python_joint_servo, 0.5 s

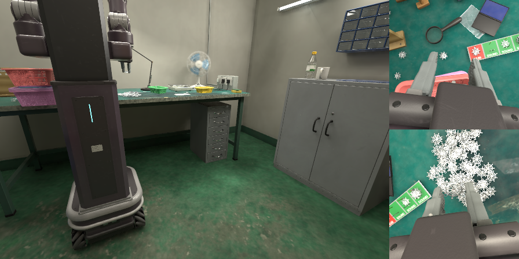R joints 8 24 28 111 7 -3 13, 452 -246 940, 33 -6 -94, -45 -89 -11, 35. L joints 0 16 2 146 -10 -26 -17, 437 173 1055, 64 -7 -76, -38 -90 -23, 50. Torso joints 764. Base. Camera -1108 -65 963, 84 -43 -32, -45 -89 2
right.servo_j([0.142, 0.421, 0.495, 1.945, 0.129, -0.061, 0.218])
right.gripper.move(0.035)
left.servo_j([0.002, 0.287, 0.042, 2.554, -0.170, -0.448, -0.302])
left.gripper.move(0.050)
torso.move(0.764)
base.move(0.000, 0.000, 0.000)

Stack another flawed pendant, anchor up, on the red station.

right.servo_j([0.069, 0.424, 0.568, 1.827, -0.242, -0.443, 0.722])
right.gripper.move(0.031)
left.servo_j([0.166, 0.331, 0.130, 2.532, -0.684, -0.825, -0.744])
